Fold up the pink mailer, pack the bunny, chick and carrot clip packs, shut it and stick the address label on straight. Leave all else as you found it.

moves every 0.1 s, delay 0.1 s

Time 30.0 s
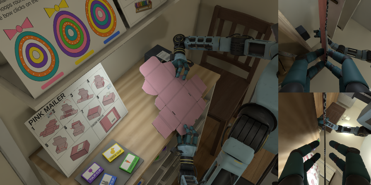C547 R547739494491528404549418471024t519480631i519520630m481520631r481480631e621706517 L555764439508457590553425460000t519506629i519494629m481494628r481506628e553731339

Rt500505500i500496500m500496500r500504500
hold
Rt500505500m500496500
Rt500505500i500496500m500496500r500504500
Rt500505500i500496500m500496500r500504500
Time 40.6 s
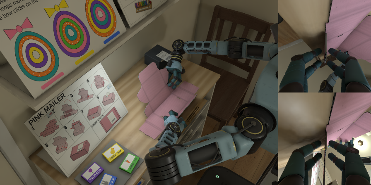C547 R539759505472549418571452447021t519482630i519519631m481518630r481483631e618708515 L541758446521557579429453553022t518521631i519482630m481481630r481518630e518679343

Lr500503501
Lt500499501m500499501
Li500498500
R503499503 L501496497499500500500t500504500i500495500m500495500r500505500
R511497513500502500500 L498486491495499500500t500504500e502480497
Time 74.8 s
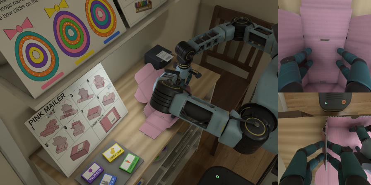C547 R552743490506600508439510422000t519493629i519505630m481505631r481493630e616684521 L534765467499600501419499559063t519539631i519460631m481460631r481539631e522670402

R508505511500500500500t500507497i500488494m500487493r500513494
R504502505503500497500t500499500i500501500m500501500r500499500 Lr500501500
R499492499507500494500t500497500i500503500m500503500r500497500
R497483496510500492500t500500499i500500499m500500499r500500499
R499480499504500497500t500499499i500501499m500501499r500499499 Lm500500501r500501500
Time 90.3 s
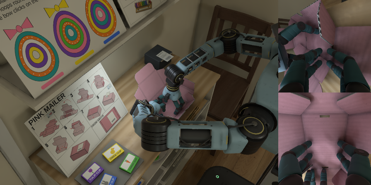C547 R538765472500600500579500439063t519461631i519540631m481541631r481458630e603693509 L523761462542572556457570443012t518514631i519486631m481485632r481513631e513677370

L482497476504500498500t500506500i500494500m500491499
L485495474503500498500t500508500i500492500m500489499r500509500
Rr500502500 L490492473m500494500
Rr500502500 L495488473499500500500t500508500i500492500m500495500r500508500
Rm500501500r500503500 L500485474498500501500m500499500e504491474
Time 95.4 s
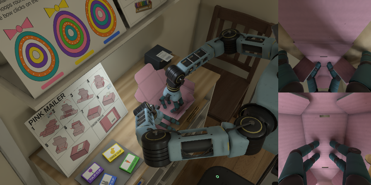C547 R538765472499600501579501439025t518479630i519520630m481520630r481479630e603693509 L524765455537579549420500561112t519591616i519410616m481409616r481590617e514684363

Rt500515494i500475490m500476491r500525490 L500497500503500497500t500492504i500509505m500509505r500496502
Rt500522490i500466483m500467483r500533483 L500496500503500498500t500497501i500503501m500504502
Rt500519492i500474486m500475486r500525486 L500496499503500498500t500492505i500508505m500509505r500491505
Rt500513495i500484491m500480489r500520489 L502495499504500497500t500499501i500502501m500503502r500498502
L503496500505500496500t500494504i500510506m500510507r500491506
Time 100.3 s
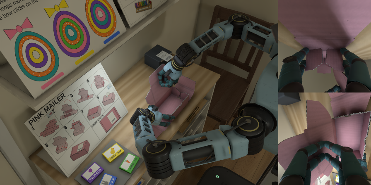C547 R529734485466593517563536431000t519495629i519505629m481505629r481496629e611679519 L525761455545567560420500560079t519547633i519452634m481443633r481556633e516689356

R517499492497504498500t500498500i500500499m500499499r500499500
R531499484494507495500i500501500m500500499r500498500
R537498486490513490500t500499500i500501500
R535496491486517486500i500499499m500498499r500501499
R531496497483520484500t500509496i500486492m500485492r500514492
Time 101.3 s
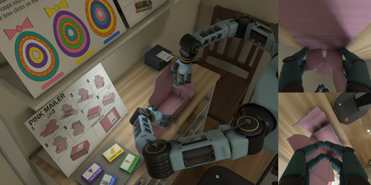C547 R548732482492600496530498405002t519489629i519508628m481508629r481491628e618682523 L525761455545567559420500560079t519547633i519452634m481443633r481556633e516689356

R521497513491530498500i500514502m500514502
R520497515492531499500t500491501i500511501m500511501r500489501
R519497518491530499500t500495500m500506500r500494500
R518499521489529500500t500493500i500507500m500507500r500493500
R517500526486527502500t500496500
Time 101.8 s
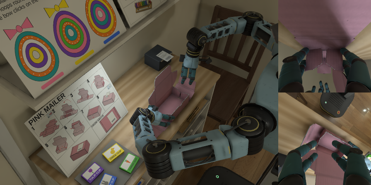C547 R556731488490599486486485402038t519473631i519527631m481527631r481473631e630682528 L525761455545567559420500561079t519547633i519452634m481443633r481556633e516689356

R517502530483526503500t500493500i500507500m500507500r500493500
R516504534481524504500t500495500
R515507535479522505500t500493500i500508500m500508500r500492500
R514512535477518508500
R514519532476515510500t500493500i500508500m500507500r500493500
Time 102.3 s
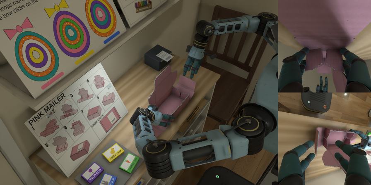C547 R562733501477591466455459421057t519463631i519536631m481536631r481464631e649685532 L525761456545567559420500561079t519547633i519452634m481443633r481556633e516689356

R515529527475509513500m500505500r500495500
R513538521476505515500t500493500i500508500m500508500r500492500
R510547514478502516500
R506547508483502514500
R503534503489501509500
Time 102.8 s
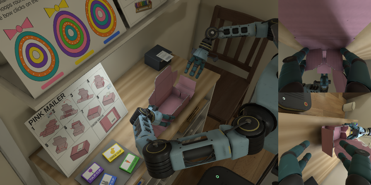C547 R567746510456568441459427446075t519455632i519545631m481545631r481455631e665692530 L525761456545567559420500561079t519547633i519452634m481443633r481556633e516690356

hold
hold
R501500499
hold
hold
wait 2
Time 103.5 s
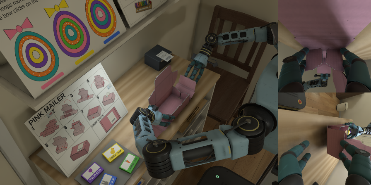C547 R567753511452561437463421451076t519454632i519546631m481546631r481454631e665696528 L525761456545567559421500561079t519547633i519452634m481443633r481556633e516690356

R501499499
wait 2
R496500491499500501500t500496500i500503500m500503500r500497500
R490500483497500503500t500493500i500506500m500506500r500494500
R485500475496500504500
R482499473496500504500t500494500i500506500m500506500r500494500
R482498473496500503500i500505500m500505500r500495500
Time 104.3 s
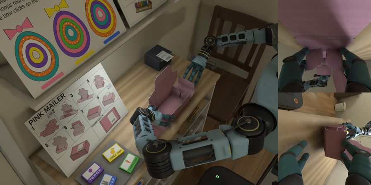C547 R564753505450558435465418454088t519448632i519551631m481551631r481449631e664698528 L525761456545567559421500561079t519547633i519452634m481443633r481556633e516690356

R483496474497500502500t500496500i500505500m500505500r500495500
R485493478497500502500
R487489481497500502500t500497500i500504500m500504500r500496500
R490486486497500503500
R492484488496500503500t500497500i500503500m500503500r500497500
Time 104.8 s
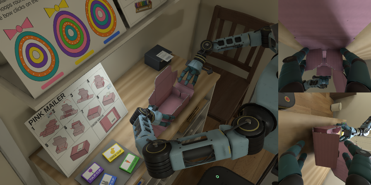C547 R557750496449553432468415458100t519442632i519558631m481558632r481442631e659701528 L525761456545567559421500561079t519547633i519452634m481443633r481556633e516690356

R493484489496500504500
R492484488495500504500t500497500i500503500m500503500r500497500
R492486488495500504500
R493487489494500505500t500498500i500503500m500503500r500497500
R494490490493500505500t500499500r500498500
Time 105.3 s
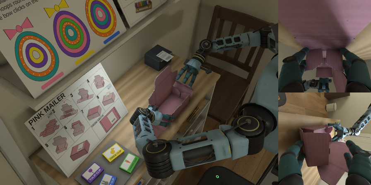C547 R553744491446546429472411463109t519437631i519562631m481562631r481437631e658701528 L525761456545567559420500561079t519547633i519452634m481443633r481556633e516690356

R495493492493500506500i500499500m500499500r500501501 L501500500
R497497495494500504500t500507502i500489502m500490502r500512503
R500502498
R501504500498500502500i500492502
R502505501t500505501i500494501m500494501r500510502
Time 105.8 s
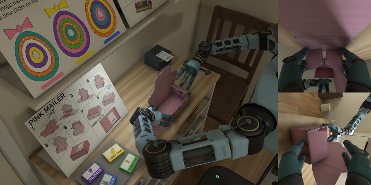C547 R552742489444537426477407470098t519440632i519554633m481555633r481441632e657704527 L525761456545567559421500561079t519547633i519452634m481443632r481556633e516690356

R502505501499500501500t500506501i500494501m500494501r500511502
R502505501t500506501i500493501m500493501r500512502
R502505500499500501500t500506500i500493500m500492500r500512501
R502505500499500501500t500506500i500492500m500492500r500512501
R502505500t500507500i500491500m500491500r500513500
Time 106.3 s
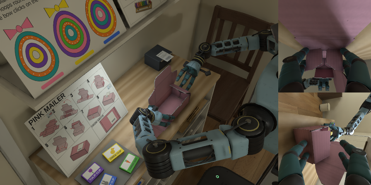C547 R552744490443536426479407471081t519449633i519545634m481546634r481450633e657705526 L525761456545567559420500561079t519547633i519452634m481443632r481556633e516690356

R502505501499500501500t500508499i500490499m500490499r500515499
R502505500t500509499i500489498m500489498r500516498
R501505500501500500500t500510498i500488497m500488497r500518497
R501505499503500498500t500516497i500482495m500482495r500524495
R500506499505500496500t500519496i500480493m500479493r500526493
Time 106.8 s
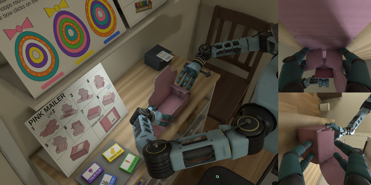C547 R553747491443536426479407472052t519462632i519530632m481530632r481465632e658706525 L525761456545566560420500561079t518547633i519452634m481443632r481556633e516690356

R500506499506500496500t500520496i500480493m500479493r500526493
R500505498507500495500t500498501i500510502m500510502r500495501
R499505497511500492500r500486504
R499504495515500488500t500493502i500513504m500514504
R498504495520500485500t500499501r500490503
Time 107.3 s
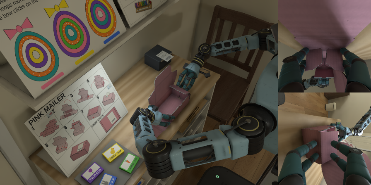C547 R553750491447548430471412462038t519472631i519525630m481525630r481473631e657704527 L525761456545567559420500561079t519547633i519452634m481443633r481556633e516690356

R498503496521500484500
R498502497516500488500t500503500i500495499m500495499r500506499e481481506
Rt500505499i500491498m500490498r500514497
Rt500506499i500490498m500490498r500514497
R501499500t500505499
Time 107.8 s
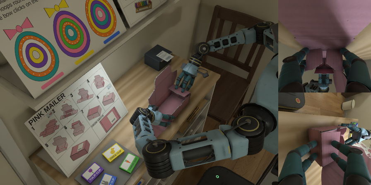C547 R552751490457570443457429444032t519475631i519523630m481522630r481475631e650696530 L525761456545567559420500561079t519547633i519452634m481443633r481556633e516689356

Rt500505499i500495499m500495499r500507498
Rt500503499i500498500m500498500r500504499
Rt500501500i500501501m500501501r500501500 L502500500t500491500i500516500m500519502r500480502
Ri500502501m500502501 L504500501t501500500i500500499m500501500r500500501
Rt500499501m500502501r500499501 L505499502t500502500i500498500m500498500r500502500
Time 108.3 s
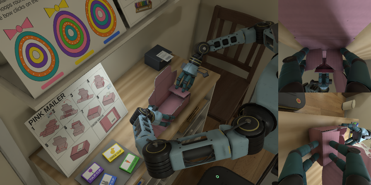C547 R552751490457570444457429444026t519478630i519519630m481519630r481478630e650696530 L525761456545567559420500561079t519547633i519452634m481443632r481556633e516689356

Lt500504501i500496501m500497501r500503501
Rt500501500 Lr500501501
Rt500501500r500501500
Lt500503500i500497500m500499500r500501500
hold
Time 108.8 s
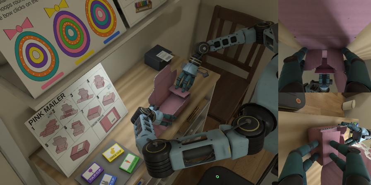C547 R552751490457570443457429444027t519477631i519520630m481520630r481477631e650696530 L526761456545567559420500561087t519551634i519448635m481437632r481562633e515689357

R500500498504500497500 Lt500503500r500499500
R499501496510500493500
R498502495516500489500r500499500
R497503495519500486500r500499500 Lt500499500
R497503496520500485500t500497500i500502500m500502500r500497500 Lr500498501
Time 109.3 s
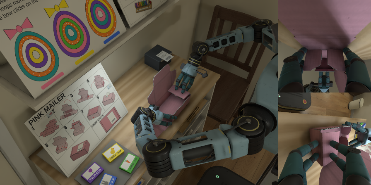C547 R552752489463580452452439437027t519477631i519520630m481521630r481477631e647694530 L526761456545567559421500561092t519555634i519446634m481436632r481563632e515689357

R497503496521500485500t500496500i500504500m500504500r500496500
R497504495521500485500t500500501i500499500m500499500r500501500 Lt500499500m500502501r500497501
R498506495522500484500t500502500i500499500m500499500
R499508495521501485500i500498500m500498500
R500511496518501487500i500499500m500499500 Lm500503501
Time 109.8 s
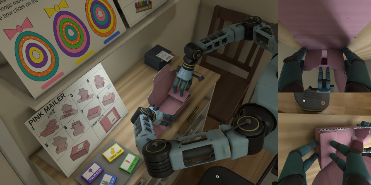C547 R551754488483596478442472423029t519476631i519521630m481521630r481476631e632689528 L526761456545567559420500561091t519553634i519446634m481436632r481562633e515689357

R500513498514500490500m500499500 Lr500497501
R501515499510500493500t500501500r500501500
R501515500507500495500 Lm500503501
R502516500505500496500
R502513501t500504499i500496500m500495500r500506499 Lm500504501
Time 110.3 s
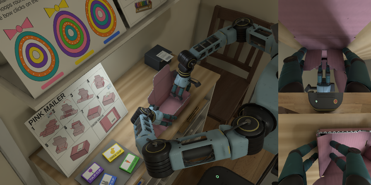C547 R551760488496600495439493421027t519477631i519520630m481521630r481477631e621688524 L526761456545567559421500561091t519553634i519446634m481436632r481562633e515689357

R503508502502500499500t500512496i500484495m500483495r500518494 Lt500499499
R503503503t500519493i500474489m500473488r500528488
R504502503t500518492i500473487m500473486r500528486
R503500503t500515494r500524488 Lt500501500
R503499503t500511496r500520490 L502500500r500496501
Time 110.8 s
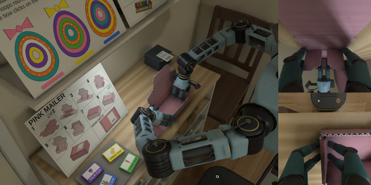C547 R552763489498600497439497421009t519487627i519512629m481512629r481487627e620689523 L526761456545567559420500561090t519552633i519446634m481437632r481562633e515689357

R503499502500500501500t500509497r500518492
R503499501501500503500i500478487m500477487 Lt500500501m500504502
R502499500502500503500
Lr500496502
R501500500503500500500
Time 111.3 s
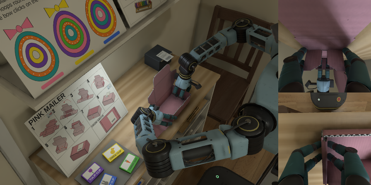C547 R553763489496600499439496421008t519488627i519512629m481512629r481488627e621689524 L526761456545567559421500561091t519554634i519446634m481437632r481562633e515689357

R500502499505500498500
R500504499507500496500
R500504499508500495500 Lr500496501
R500503499507500496500
Lm500505501
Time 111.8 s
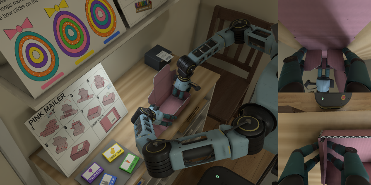C547 R552764489501600507439506421006t519488627i519511628m481511629r481488627e617688522 L526761456545567559420500561091t519553634i519446634m481437633r481562633e515689357

Lt500499499
hold
Lr500495501
Rt500507498m500479487r500517492 Lm500504501
Lt500510499i500492498m500498498r500502498
L501499500t500512498i500487497m500495497r500505497
L501498500t500511498i500486496m500493497r500507497
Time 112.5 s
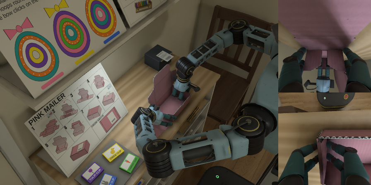C547 R552764489502600509439509421006t519488627i519510627m481510628r481488627e615688520 L526761456545567559421500561100t519558633i519443634m481437631r481563632e515689357

R501502500500500500500 L502499501502500498500t500507498i500492497
L503500502504500497500t500497499i500503499m500506501r500495501
L503501502504500497500i500506500m500503502r500497501
Lm500504501r500494501
Lt500497501i500505502m500508502r500493502
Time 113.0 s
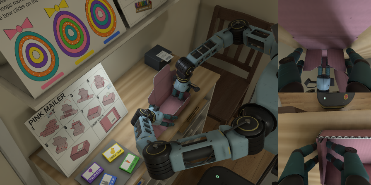C547 R552764489503600509439509421006t519488627i519510627m481510628r481488627e615688520 L527761457547564561421500561107t519561631i519438631m481435631r481564631e516691356

Lt500491502i500515503m500519503r500482503
Lt500501500i500500499m500503500r500498500
Lt500497499i500500498m500498500r500501500
Li500499498
Li500503499
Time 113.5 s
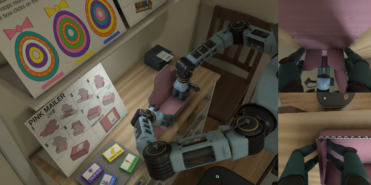C547 R552764489503600509439509421006t519488627i519510627m481510628r481488627e615688520 L527761457547563562421500561098t519558632i519443632m481437631r481562631e516691356

Lt500499500i500501500m500503501r500497501
Lt500494501i500510502m500513503r500487503
Lt500485502i500523502m500527504r500473504
Lt500476500i500537498m500542502r500458501
Ri500481489m500479486r500516493 Lt500479499i500534496m500543501r500456500
hold
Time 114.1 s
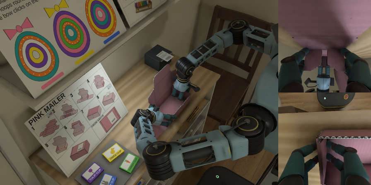C547 R552764489503600509439509421006t519488627i519509627m481510628r481488627e615688520 L527761457547563562421500561080t519548632i519452633m481440632r481559632e516691356

L501501500i500535496r500458500
Li500534497r500459501
Lt500480500m500541502r500460501
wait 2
R502500500499500501500t500514494i500473481m500471478r500525486
R503498501498500502500t500513495i500475483m500472480r500524488
R503495501497500503500t500506498i500482490m500480487r500515494
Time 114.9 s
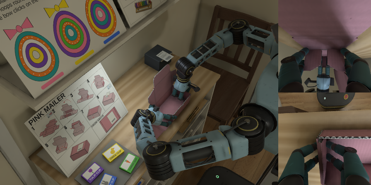C547 R552764489502600509439508421004t519488627i519509627m481509627r481489627e615688520 L527761457547563562421500561080t518548632i519452633m481440632r481559632e516691356

R503491501496500503500t500502500i500489494m500487493r500508497 L501501500
R503485501495499504500t500501500i500496498m500495498r500503499
R502480501496499505500t500499500i500500499m500501500r500499500 Li500535496m500542501r500459500
R502477501498499508500t500498500i500501500m500502500r500498500
R501478500501500512500i500500499m500501499 Lt501482499m500542501r500459500
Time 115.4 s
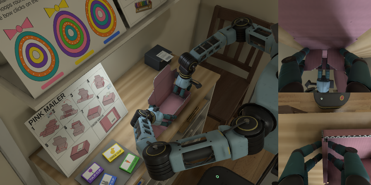C547 R553759490497600503439501420009t519487628i519512628m481512629r481487628e620687523 L527761457548562562421500561069t517539633i519454633m481445633r481559631e516692356

R502483500504501517500e520490511 Lt501498500i500522499m500526502r500468503
R503489498506500519500t500501500m500499499e522499510 Lt501507501i500512500m500516502r500478504
R504493497508500520500e528529506 Lt501511500i500506500m500510502r500484503
R504495497509501520500i500498499m500498499e533553500 Lt501514500i500501500m500505501r500488503
R505497499509502521500t500501499i500497499e536563493 Lt501514500i500497500m500502501r500491503
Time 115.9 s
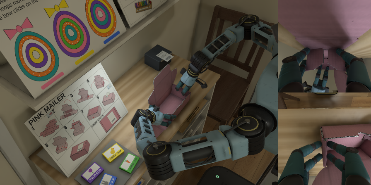C547 R553753489473596511441492420011t519486628i519513628m481513628r481486628e628686527 L527761457547563562421500561068t517538632i519455633m481445633r481561631e516692356

R505498500510503521500t500503499i500495499m500498500r500502500e534558488 Lt501511499i500496499m500501500r500493502
R505498499511504520500t500504498i500494498m500498500e532554484 Lt501506500i500498500m500503501r500492502
R505498499511504519500e528546482 Lt501495500i500510500m500515502r500481503
R504498499508504513500t500504499i500493498e520531487 Lt500483500i500525499m500531502r500466502
Rt500505499i500493498e511517492 Lt500478499i500534496m500540500r500458500
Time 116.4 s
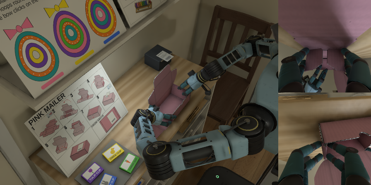C547 R554752489448582525441486421010t519487628i519513628m481512628r481488628e642710523 L527762457547563562421500561080t518549632i519453633m481443633r481559632e516692356

R502500500i500492497
R501500500501500501500t500495503i500502502m500506503r500494503
Rt500505499i500487496m500489497r500511497 Li500535496
R501500500t500517492i500472484m500473485r500527485
Rt500523487i500464475m500465476r500534476
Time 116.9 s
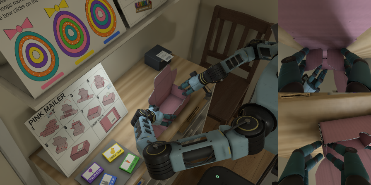C547 R554752489445579528440486421009t519487629i519512629m481509628r481492628e645714521 L527762457547563562420500561080t518548632i519453633m481443633r481558632e516691356

Rt500517491i500473483m500476485r500520487
Rt500510495i500482490m500486492r500511494
Rt500506498i500487494m500491496r500505498
Rt500509497i500485492m500488494r500508496
Rt500518490i500472481m500475483r500521486
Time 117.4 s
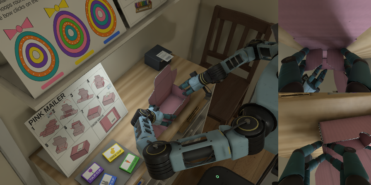C547 R554752489445578528440486421006t519487629i519510629m481506627r481496626e645714520 L527762457547563562420500561080t518548632i519453633m481443633r481558632e516691356

R502500501t500524486i500465473m500469475r500528478
Rt500525485i500463471m500466473r500530476 L501501499501500500500
hold
Rt500525486r500529477
Ri500463471
R501501501
R501503501
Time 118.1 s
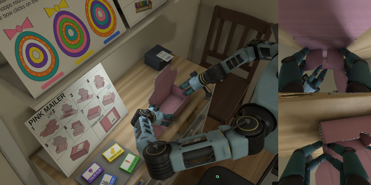C547 R554752489445578528440486421004t519489628i519509629m481506627r481497625e645714521 L527762457547563562421500561080t518548632i519453633m481443633r481558632e516691356

R501505501
R501505500 Li500534496m500538500r500461500
R501504500
hold
Lt500480500i500533497m500536501r500462501
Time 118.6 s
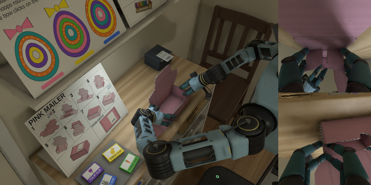C547 R555753490445578528440486421004t519489628i519509629m481506627r481497625e645715520 L527762457547564561421500561080t519548632i519453633m481444633r481558632e516691357

hold
Lt500481500i500532497m500535501r500464501
hold
R501501500498500500500t500520489i500468477m500471480r500524483
R502501502496500502500t500516493i500473483m500477486r500519489
R503501503495500503500t500513495i500477487m500480489r500515492
Rt500511496i500479489m500483491r500512494
Rt500510496i500481490m500485492r500511495
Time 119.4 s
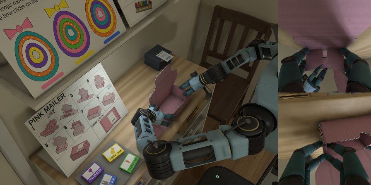C547 R555753490443578526441482422005t519489629i519510629m481507628r481497626e648714521 L527762457547564561421500561080t519548632i519453633m481444633r481558632e516691357

Rt500508496i500482490m500486493r500509495
Rt500507497i500483491m500487494r500508496
Rm500488494
Rt500507498i500484492m500488495r500507497
Rt500506498m500489495
Ri500485492r500506497
R502501501499500500500
R502502501e505503499
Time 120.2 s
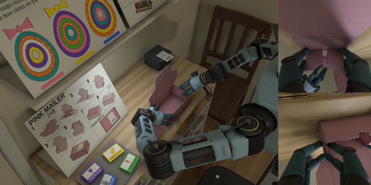C547 R555753490442578524441480422006t519489629i519511630m481508628r481496627e649714521 L527762457546564561420500561080t519548632i519453633m481444633r481558632e516691357

R502503501498500500500
R501504501498500498500
R501506501
R501507501498500497500
R501509501498500496500
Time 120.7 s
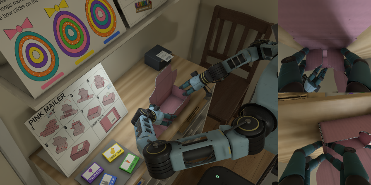C547 R555754490442578523441479422006t519489629i519511630m481508628r481496627e650715521 L527762457546564561420500561080t519548632i519453633m481444633r481558632e516691357

R501510501499500495500
R500511501500501494500i500487494m500489496
R500512501501501493500
R501513501
hold
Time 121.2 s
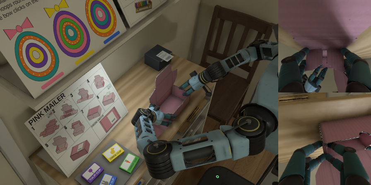C547 R555754490446581523440481422006t519489629i519511629m481507627r481497626e648715520 L527762457546564561420500561080t519548632i519453633m481444633r481558632e516691357

hold
R501509502498500499500
R502505502496499502500
R503502502496500506500
R503499502496501508500
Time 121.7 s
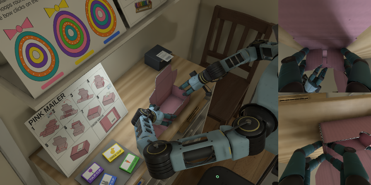C547 R555754490445580521441480422006t519489629i519511629m481507627r481497626e648715521 L527762457546564561420500561080t519548632i519453633m481444633r481558632e516691357

R503498502495501509500e521503498
R503499502493501507500
R503502502493500504500e518505496
R502506502
R501508501497500499500e506507494
